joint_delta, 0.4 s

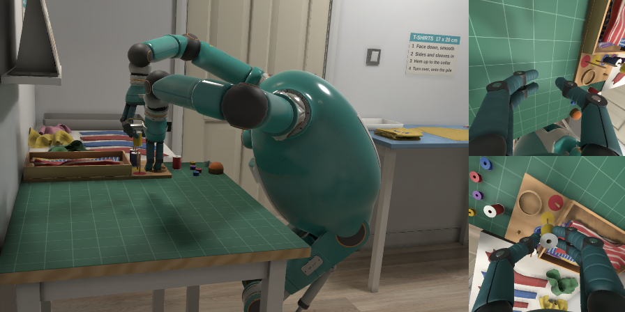R joints 143 38 -95 85 117 -82 23, 500 34 130, 0 0 -100, 65 76 0, 19, tips 0 -18 145, 12 17 146, -12 20 146. L joints 69 100 -29 128 -69 69 -20, 427 237 91, 14 -38 -92, 30 -86 40, 26, tips 0 22 145, 12 -21 146, -12 -21 146. Torso joints 349. Base. Camera 207 1540 412, 0 -98 -22, -100 -1 6

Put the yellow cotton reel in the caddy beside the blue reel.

R496500499508495507507486t500509496i500494498m500491497 L500500500500500501500501t500500500i500500500m500501500 B500500500
